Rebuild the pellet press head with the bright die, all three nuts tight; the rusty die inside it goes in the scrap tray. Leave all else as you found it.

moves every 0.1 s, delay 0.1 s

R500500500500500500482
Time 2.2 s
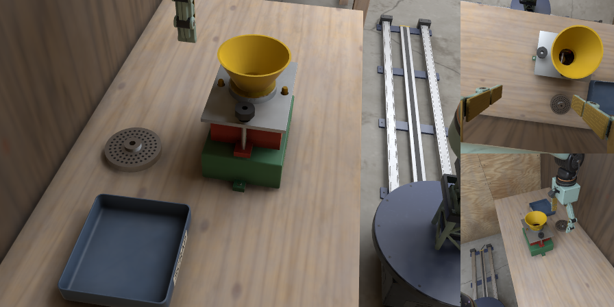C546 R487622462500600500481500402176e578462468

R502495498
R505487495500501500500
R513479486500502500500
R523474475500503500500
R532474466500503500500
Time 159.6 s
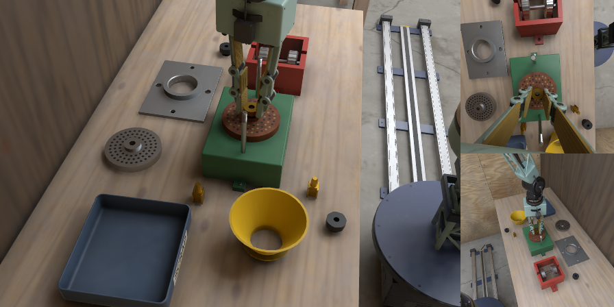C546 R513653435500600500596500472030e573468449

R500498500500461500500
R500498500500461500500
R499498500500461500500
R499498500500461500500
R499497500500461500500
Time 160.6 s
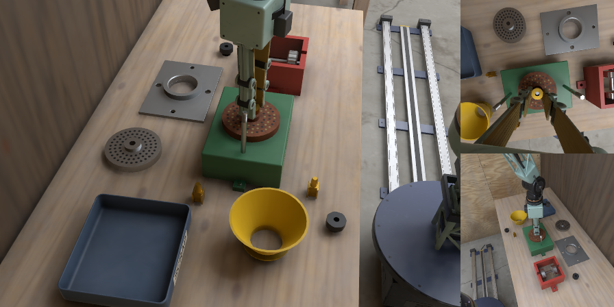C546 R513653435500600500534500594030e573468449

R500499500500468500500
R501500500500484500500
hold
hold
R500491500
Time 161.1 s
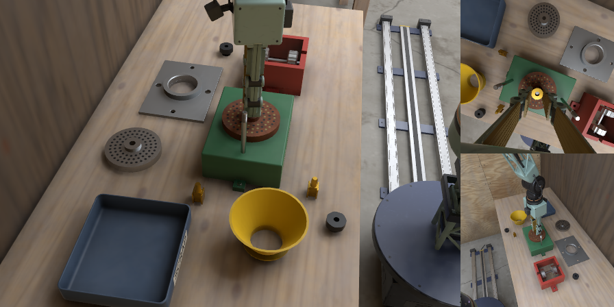C546 R513653435500600500497500600030e574468449

R501483500500501500500
R510479497500506500500
R521483492500513500500
R536491486500521500500
R547503481500528499500
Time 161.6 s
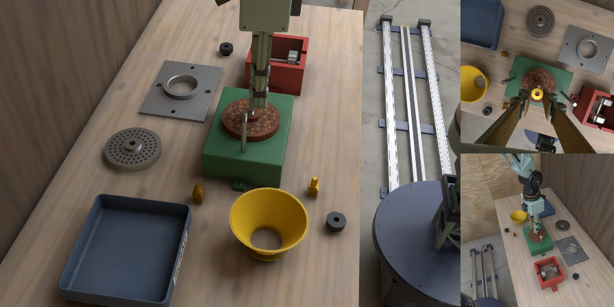C546 R519644433499600500511500599030e584460448

R548518481500531499500
R545529483500531498500
R537539486499531498500
R529545489499530498500
R518545493499527499500
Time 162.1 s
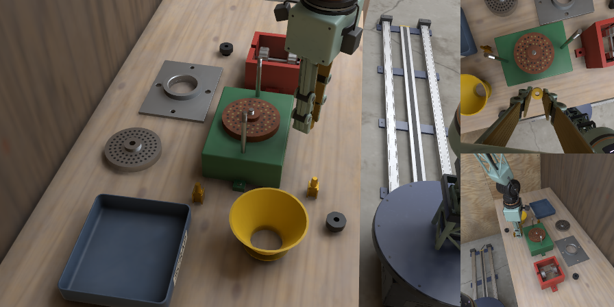C546 R543658424499600501564500577030e581465436

R510542496499523499500
R504533499499516500500
R501524500499509500500
R501515500
R500510500
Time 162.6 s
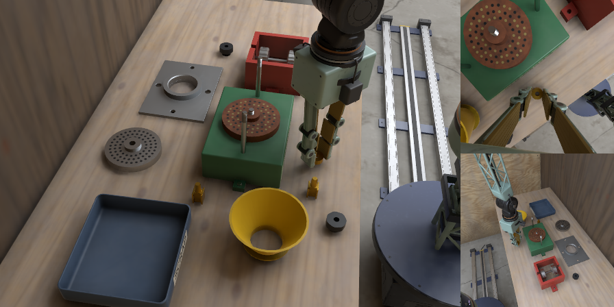C546 R547677422500600500585500553030e568477431

R500504500
hold
hold
R500501500500500500514
hold
hold
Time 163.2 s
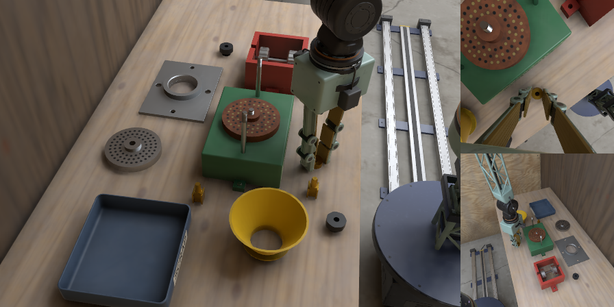C546 R547679422500600500585500553030e568478431

hold
hold
hold
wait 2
R500490500
R500479500
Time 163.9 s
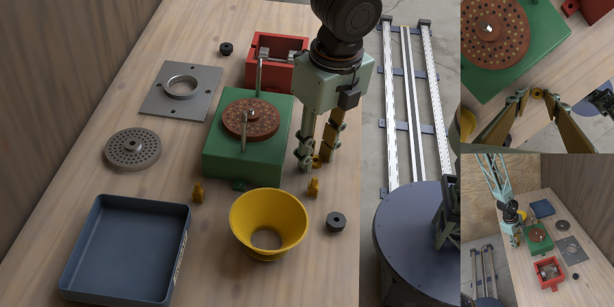C546 R547678422500600500585500553044e569477431

R499464500
R496454501
R492446503
R487444505500499500540
R480446508500499499540
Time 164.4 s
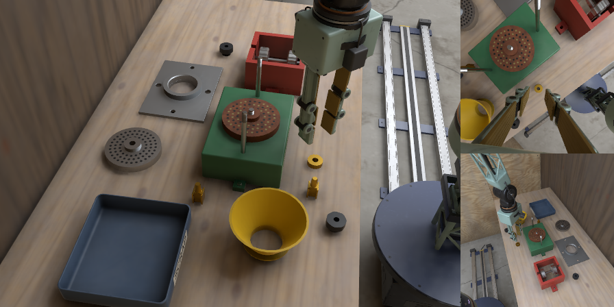C546 R543652423499600500585501553046e588459440

R473449511501499499540
R463459514501499499540
R457470516500499500540
R454489518500500500540
R457507517501500500537
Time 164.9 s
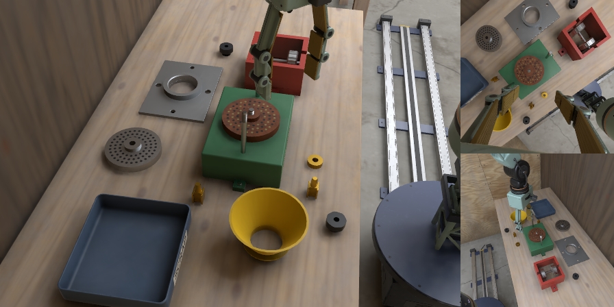C546 R524633431500600499584500555116e592454450

R466526512
R476536509501499501500
R487533505
R495523502
R499511501
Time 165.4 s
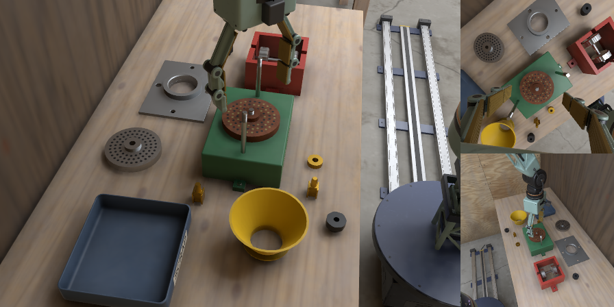C546 R513647435502600500583499555139e576465450

hold
R500501500
R501501500500500501500
R500501500
R500501500
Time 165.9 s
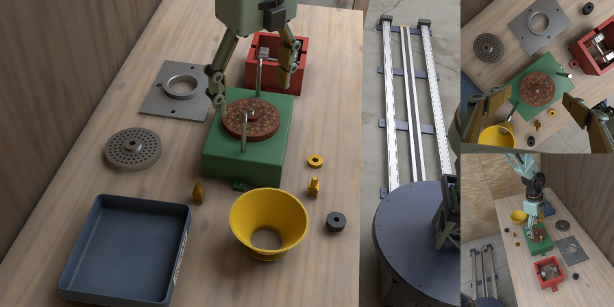C546 R513648435500600500583500555139e576465450

R500509500
R500519500
R499527499
R500529499
R500524500
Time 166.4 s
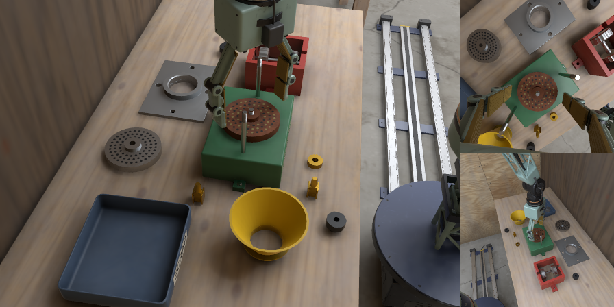C546 R513659435501600500583499555139e569472448

R500515500
R501506500
R501502500
hold
R499500500500500500460
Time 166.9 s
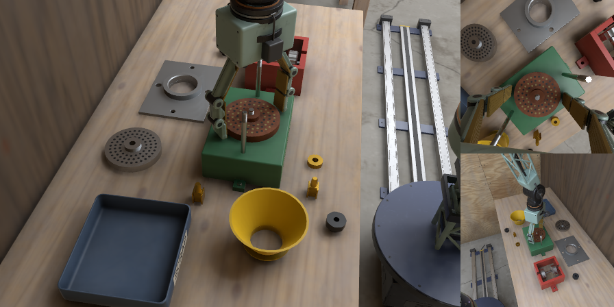C546 R513663435500600500583500555139e567474448

R499500500500500500460
R500500500500500500460
hold
hold
hold
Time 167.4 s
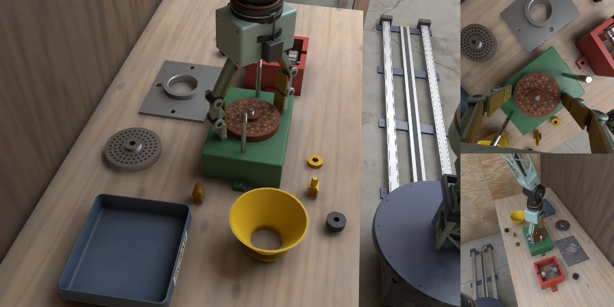C546 R513663435500600500583500555137e567474448

R500500500500500500460
R500500500500500500460
R500500500500500500460
R500500500500500500490
R500500500500500500490
R500500500500500500490
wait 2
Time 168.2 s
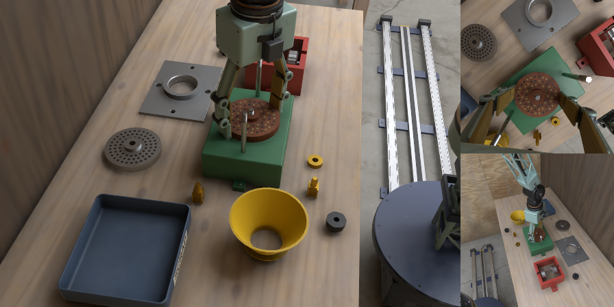C546 R513663435500600500583500555116e567474448

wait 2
R499492500
R499482500
R500469500
R500460500
R499449498
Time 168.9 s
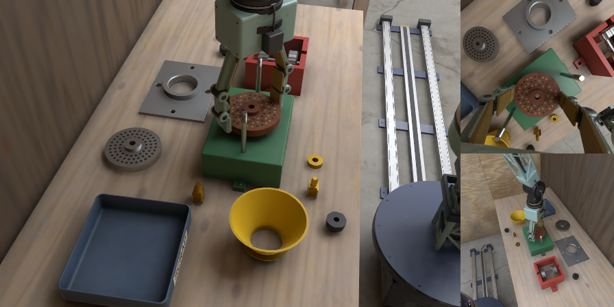C546 R513655435500600500583500555115e574468449

R496444495
R491446489
R485452482500499500500
R478461473
R472473465500499501500
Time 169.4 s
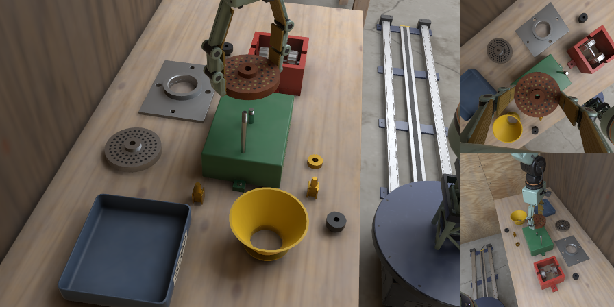C546 R508629429501600500583499556115e586459449

R467487460
R466498458499499502500
R466507459
R468513459498499502500
R468517460
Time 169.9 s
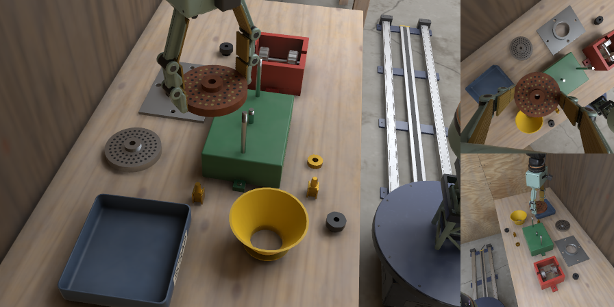C546 R491627407502600501582498557115e575470436

R468520461499499502500
R469522462
R471525463
R471526464498499502500
R472528465
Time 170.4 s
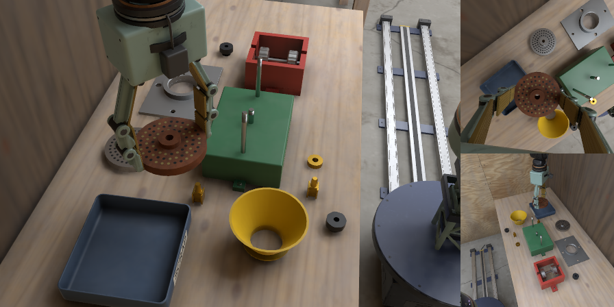C546 R474641386502600502581497558115e560490422

R472529466
R474531467499499503500
R476530471
R480528476
R487521485
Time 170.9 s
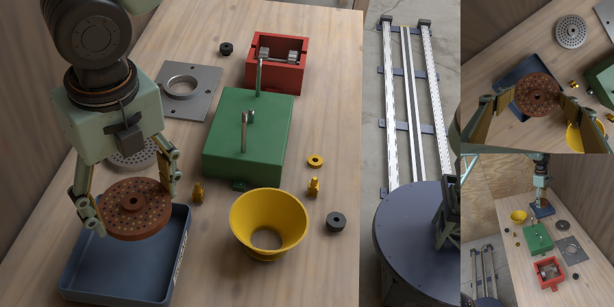C546 R460659369501600502581498559115e548513410

R493513492
R497503497
hold
hold
hold
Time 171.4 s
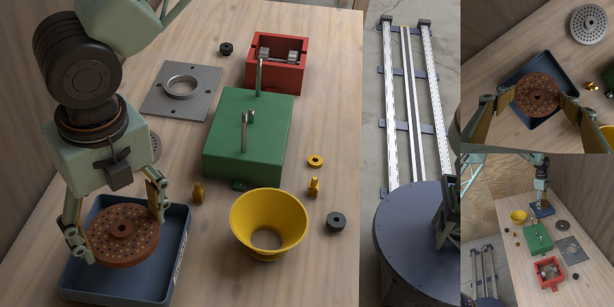C546 R458665365500600500581500559115e547516409

hold
R501505500
R501515500
R500524500
R500525500
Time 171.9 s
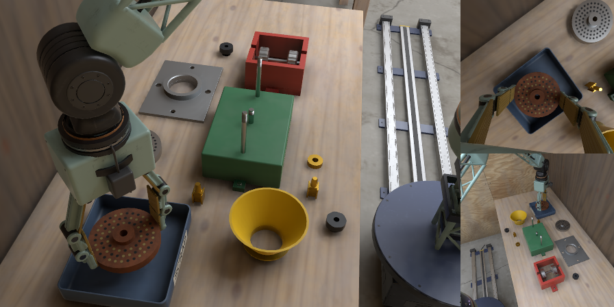C546 R458672365500600501581500559115e545520408

R500519500
R500512501
R500502501
hold
hold
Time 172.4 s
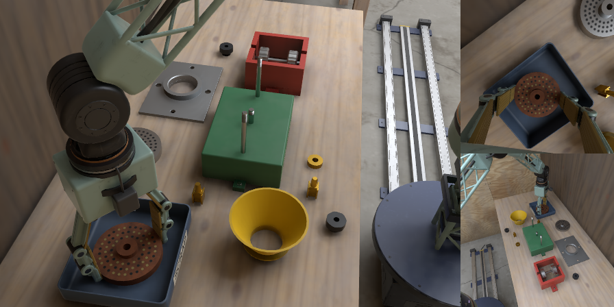C546 R458680366500600500581500559115e543525408

hold
R501500500500500500517
hold
hold
hold
hold
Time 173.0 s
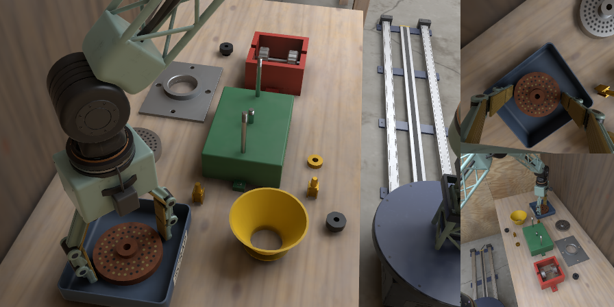C546 R458679365500600500581500559133e543524407

hold
hold
R500491500
R500481500
R500473500
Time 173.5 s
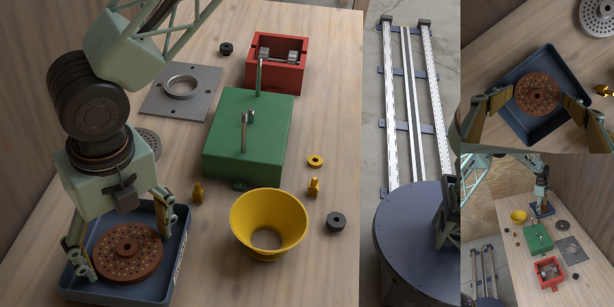C546 R458675365500600500581500559133e544522408

R500473502500500500506
R499476513
R497480527500499499500
R494487543
R494491554500499499500
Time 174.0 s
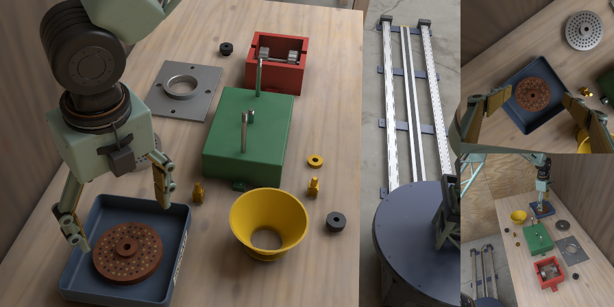C546 R456664376499600500580500560139e546512416

R494494559
R494498559
R494501559501499499500
R493503559
R493506559501499500500
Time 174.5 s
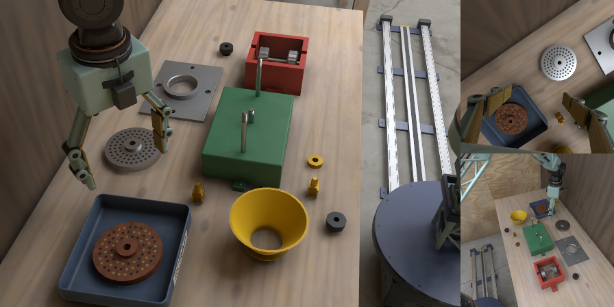C546 R453663409500600499579501561139e543506435

R494509556
R496513546
R496517533
R498518517502499500500
R499516506
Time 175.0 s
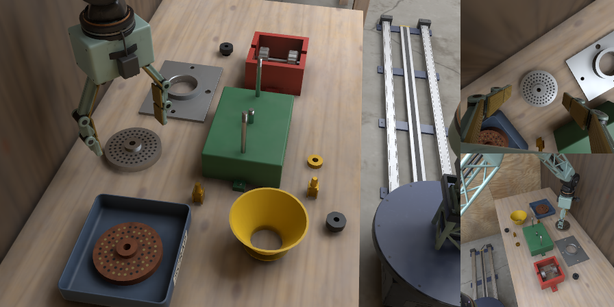C546 R450670431500600499578501562139e538509448

R500510499
R500503499
hold
hold
R501508500
